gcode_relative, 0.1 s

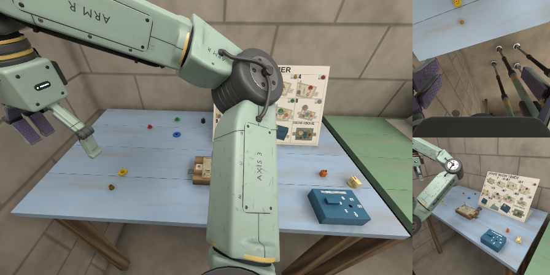R 360 343 263, 0 0 -100, 0 -100 0, 120. Base. Camera 235 30 478, 71 26 -65, 35 -94 0

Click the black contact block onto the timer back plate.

G91 G1 X0.0 Y0.0 Z0.0 A0.0 B0.0 C0.0 S120.0
M100 (base) 7.4 16.4 -0.4
